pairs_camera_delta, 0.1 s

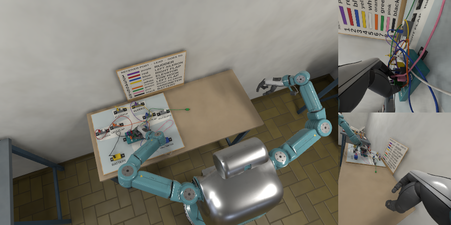R 555 -123 1282, -26 54 80, -85 -52 7, 15, tips 15 26 124, 15 68 126, 7 44 74. L -215 152 1375, -62 48 62, 47 86 -20, 1, tips 10 -38 123, 15 -62 126, 7 -45 63. Base. Camera 1356, -2 -43 -90

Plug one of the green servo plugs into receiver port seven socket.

R: position x=-1 y=+0 z=+0 grip=+1 thumb thumb_x=+0 thumb_y=-1 thumb_z=+1 index index_x=+0 index_y=+0 index_z=+0 middle middle_x=+0 middle_y=+0 middle_z=+0 | L: position x=-1 y=+2 z=+0 rotation rx=-1.9 ry=+2.7 rz=+4.3 grip=-1 thumb thumb_x=+7 thumb_y=-21 thumb_z=-8 index index_x=+5 index_y=+26 index_z=-10 middle middle_x=+0 middle_y=+0 middle_z=+0 | base forward=+0 left=+0 turn_left=+0.0
